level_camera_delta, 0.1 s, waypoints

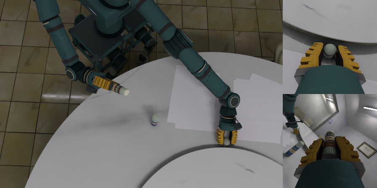R -78 1025 383, 81 -34 -47, -48 -85 -21, 25. L 423 1249 210, 3 55 -83, -100 0 -3, 28. Camera 1277, 3 95 33, 100 -3 0

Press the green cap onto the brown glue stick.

R500500500499500500481 L498470509501500500478
